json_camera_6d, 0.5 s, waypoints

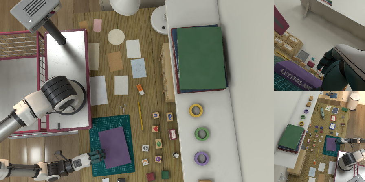R -189 312 1297, 73 -13 68, 62 -32 -72, 47, tips 15 16 125, 21 78 126, 4 78 126, -13 79 122. Camera 1376, 0 -16 -99
{"arm": {"position": [-0.189, 0.312, 1.297], "rotation": [-0.309, -0.939, 0.150, 0.615, -0.318, -0.721], "gripper": 0.047, "thumb": [0.015, 0.016, 0.125], "index": [0.021, 0.078, 0.126], "middle": [0.004, 0.078, 0.126], "ring": [-0.013, 0.079, 0.122]}}

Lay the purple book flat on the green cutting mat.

{"arm": {"position": [-0.196, 0.312, 1.206], "rotation": [-0.309, -0.939, 0.153, 0.745, -0.339, -0.574], "gripper": 0.096, "thumb": [0.015, -0.013, 0.123], "index": [0.021, 0.105, 0.124], "middle": [0.004, 0.106, 0.125], "ring": [-0.013, 0.106, 0.122]}}
